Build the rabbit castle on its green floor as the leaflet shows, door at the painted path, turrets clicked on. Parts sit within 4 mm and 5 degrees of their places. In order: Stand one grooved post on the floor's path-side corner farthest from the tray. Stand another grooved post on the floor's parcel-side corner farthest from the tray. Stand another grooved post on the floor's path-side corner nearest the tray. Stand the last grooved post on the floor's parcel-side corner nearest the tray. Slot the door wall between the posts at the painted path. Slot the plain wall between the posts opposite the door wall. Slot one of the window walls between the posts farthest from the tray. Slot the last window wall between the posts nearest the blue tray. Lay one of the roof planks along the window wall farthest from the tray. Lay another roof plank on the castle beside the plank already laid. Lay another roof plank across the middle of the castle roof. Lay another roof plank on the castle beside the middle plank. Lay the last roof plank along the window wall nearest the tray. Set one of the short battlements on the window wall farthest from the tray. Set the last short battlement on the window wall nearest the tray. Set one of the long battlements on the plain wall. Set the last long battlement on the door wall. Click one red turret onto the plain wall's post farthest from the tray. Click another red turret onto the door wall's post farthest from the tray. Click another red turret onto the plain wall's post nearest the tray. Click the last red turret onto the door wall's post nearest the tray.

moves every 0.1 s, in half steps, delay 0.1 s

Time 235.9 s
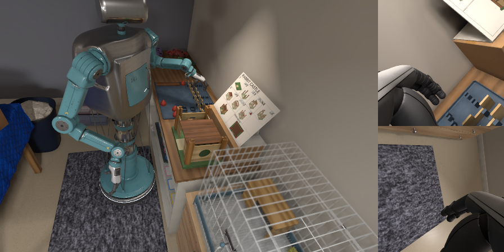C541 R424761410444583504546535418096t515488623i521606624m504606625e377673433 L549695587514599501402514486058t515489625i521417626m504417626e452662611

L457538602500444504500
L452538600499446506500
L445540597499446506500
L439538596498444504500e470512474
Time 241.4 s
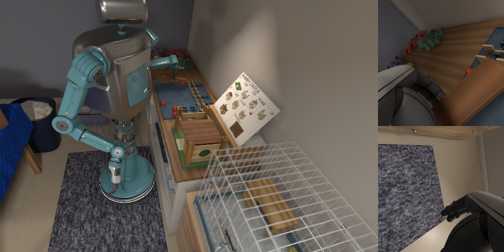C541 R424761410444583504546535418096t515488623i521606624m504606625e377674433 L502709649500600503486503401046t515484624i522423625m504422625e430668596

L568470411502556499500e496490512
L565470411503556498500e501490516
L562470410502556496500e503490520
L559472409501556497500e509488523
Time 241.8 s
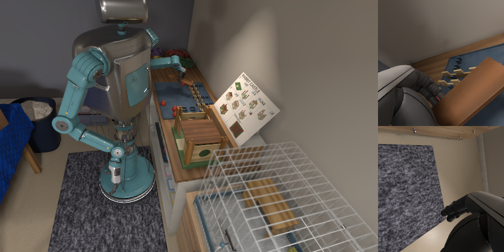C541 R424761410444583504546535418096t515488623i521606624m504606625e377674433 L516703630503600506447506416046t515484624i522423625m504422625e429667598

L555472410501554497500e514486527
L552472409501554497500
L548472407501556497500
L545470406500556496500
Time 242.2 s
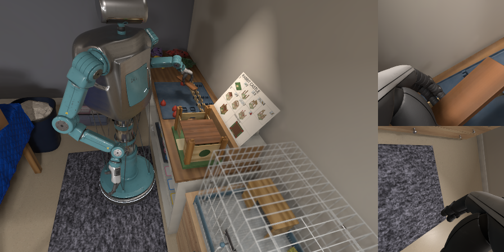C541 R424761410444583504546535418096t515488623i521606624m504606625e377673433 L527697610506600505418508444046t515484624i522423625m504422625e432664604

L540470405500556496500
L534472404500556496500
L531472401500554496500
L528470401500554496500
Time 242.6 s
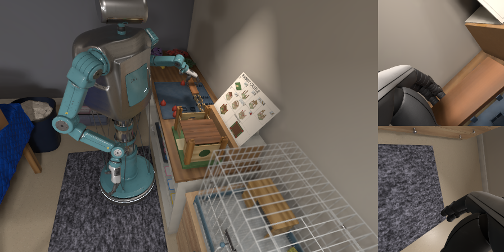C541 R424761410444583504546535418096t515488623i521606624m504606625e377673433 L536691589511599502402511482046t515484624i522423625m504422625e439661610

L525470400498556497500e561476535
L521472400498556497500
L515472399498554497500
L513470396498554497500
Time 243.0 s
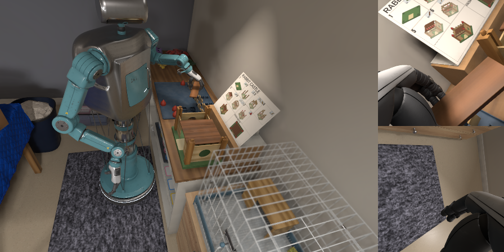C541 R424761410444583504546535418096t515488623i521606624m504606625e377674433 L540685567513599497404513523046t515484624i522423625m504422625e452657616

L512470394496556498500
L509470396496556498500
L506472395496554498500
L502476393496554498500
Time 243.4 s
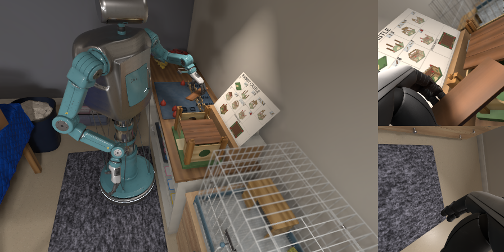C541 R424761410444583504546535418096t515488623i521606624m504606625e377674433 L542678544512599491421515559046t515484624i522423625m504422625e470652619

L502478393495554496500
L499482392493554497500e576516444
L499492395494552499500e567526430
L498504402496548498500
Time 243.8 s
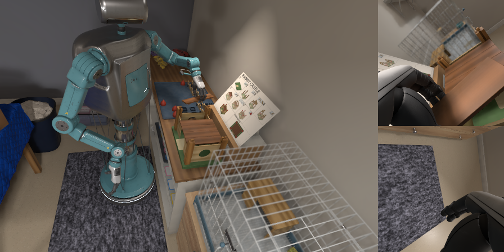C541 R424761410444583504546535418096t515488623i521606624m504606625e377674433 L541675521509598484451518585046t515484624i522423625m504422625e489651611

L498520421496538498500
L499538444496528500500
L498554471498516501500
L500564488
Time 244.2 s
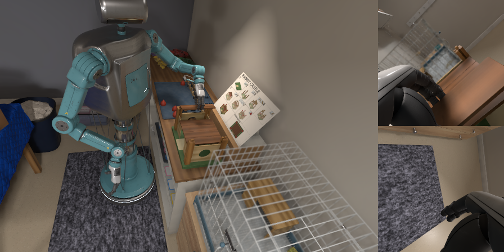C541 R424761410444583504546535418096t515488623i521606624m504606625e377674433 L541681506505598480475520595046t515484624i522423625m504422625e497656598

L501562497
L500554500t502465490i499522495m500512498
L498540501499500498500
L500526500
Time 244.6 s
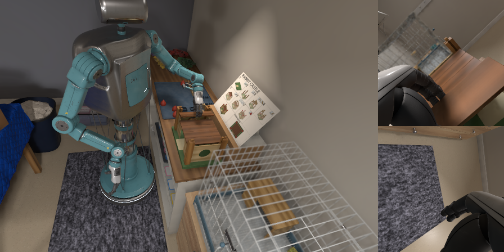C541 R424761410444583504546535418096t515488623i521606624m504606625e377674433 L540693505505598481476520595046t515484624i521423625m504422625e494660596

L500512500
hold
Lt503467490i499521495
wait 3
L499500503
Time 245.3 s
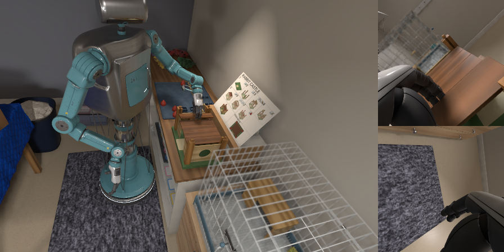C541 R424761410444583504546535418096t515488623i521606624m504606625e377674433 L540696505505598480476520595046t514483624i521422625m504422626e493661596

L499502506
L498504508499498498500
L497504511
L496504512501498497500
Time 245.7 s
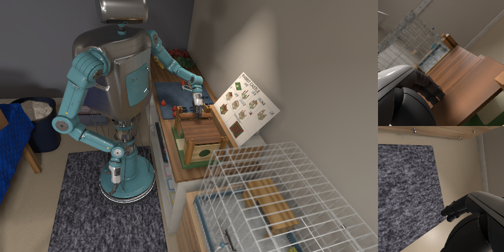C541 R424761410444583504546535418096t515488623i521606624m504606625e377674433 L540696506506598480475521595046t514483624i521422625m504422626e492661597

L496504509500500496500
L497506507
L498508504
L499510503
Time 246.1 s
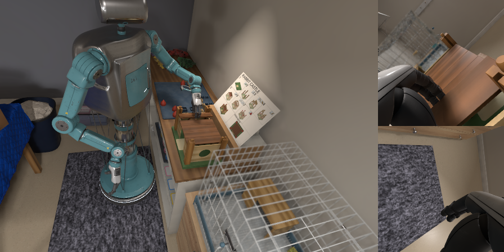C541 R424761410444583504546535418096t515488623i521606624m504606625e377674433 L539697508508598480475522594046t514483624i521422625m504422626e490660599

L500512500
L500510500
hold
hold
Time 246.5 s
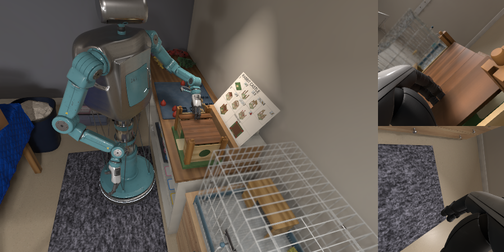C541 R424761410444583504546535418096t515488623i521606624m504606625e377674433 L540700508508598480475522594046t514483624i521422625m504422626e490661599

hold
L500500500t502479496i499513498m500508498
Lt500496500i500502500m500501500
Lt500501500i500499500m500499500
Lt500501500i500498500m500498500
L500500500500498500500t500501500i500498500m500498500
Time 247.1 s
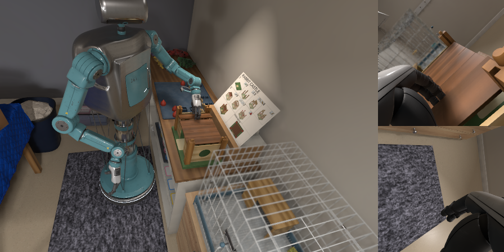C541 R424761410444583504546535418096t515488623i521606624m504606625e377674433 L540700508508598480475522594050t514486624i521421625m504420626e490661599

Lt500502500i500498500m500497500
Lt500503500i500497500m500497500
Li500498500m500499500
Li500501500
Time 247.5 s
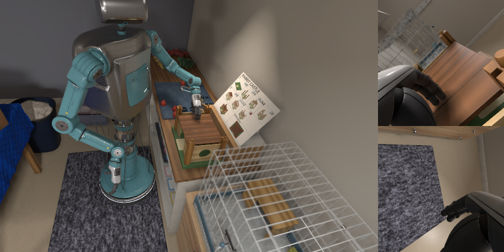C541 R424761410444583504546535418096t515488623i521606624m504606625e377674433 L540700508508598480475522594055t514487624i521418625m504417626e489661599

hold
Lt500501499
L501500497
Lt500501499
L501500497t500501500
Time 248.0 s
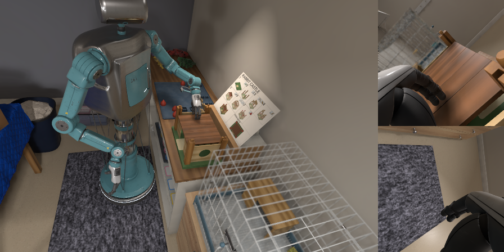C541 R424761410444583504546535418096t515488623i521606624m504606625e377674433 L540700508508598480475522594055t514489624i521419625m504418626e490661599

hold
hold
L500488500t501502501i500499500
L501476502t501500501
L502458508500496500500
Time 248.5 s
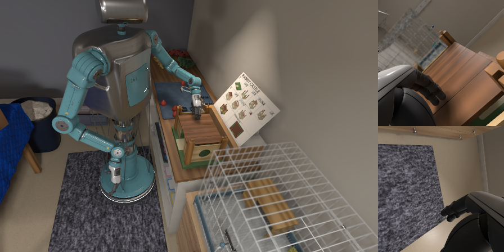C541 R424761410444583504546535418096t515488623i521606624m504606625e377674433 L540699508508598480475522594056t514490624i521419625m504418626e490661599

L504446518501490502500t501498500
L509442537501480502500
L511446556502468503500e484480538
L516456575504458502500e471478544
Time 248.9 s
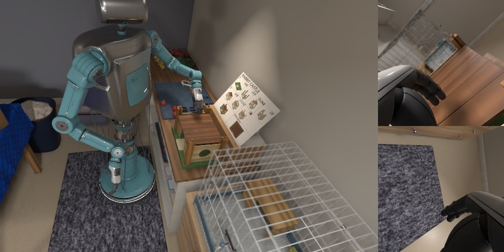C541 R424761410444583504546535418096t515488623i521606624m504606625e377674433 L541688512509598481467521592055t515489624i521419625m504418626e491657603

L519466587504450502500e464476548
L522482592505448504500e459480544
L522500592505446504500
L522526592503446505500
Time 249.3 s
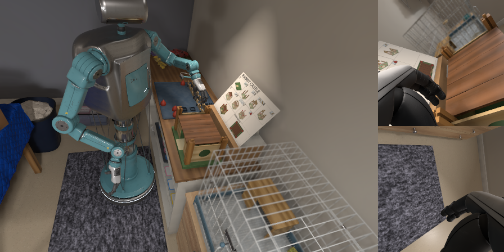C541 R424761410444583504546535418096t515488623i521606624m504606625e377673433 L545681530513598487437518575055t515488624i521419625m504418626e483653613

L522550592503448505500
L522570592503448505500
L521582591503448505500
L521586591503448505500
